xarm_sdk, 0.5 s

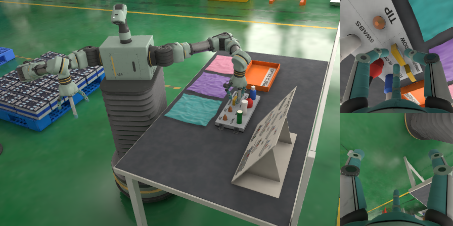R 407 -195 166, 0 0 -100, 0 100 0, 142, tips 0 -82 147, 71 41 147, -71 41 147. L 138 616 63, -3 -7 -100, -30 -95 7, 40, tips 0 29 147, 24 -14 146, -24 -14 147. Base. Camera 1561 570 990, -79 -19 -58, -17 98 -9
right.set_servo_cartesian([406.9, -195.5, 165.9, -179.9, -0.1, -180.0])
right.set_gripper_position(850)
right.move_thumb(0.0, -81.8, 146.7)
right.move_index(70.7, 40.8, 146.7)
right.move_middle(-70.7, 40.8, 146.7)
left.set_servo_cartesian([138.4, 616.1, 63.0, 175.8, 0.4, -17.6])
left.set_gripper_position(241)
left.move_thumb(0.0, 28.8, 147.0)
left.move_index(24.2, -13.8, 146.5)
left.move_middle(-24.2, -13.9, 146.7)
base.move(0.0, 0.0, 0.0)

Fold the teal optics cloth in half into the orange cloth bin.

right.set_servo_cartesian([406.8, -195.7, 166.0, -180.0, -0.1, -180.0])
left.set_servo_cartesian([135.8, 603.5, 128.8, 179.9, -0.1, -10.2])
left.set_gripper_position(346)
left.move_thumb(0.0, 37.0, 146.9)
left.move_index(31.9, -18.6, 146.4)
left.move_middle(-32.0, -18.7, 146.7)
base.move(-0.1, 0.0, 0.0)
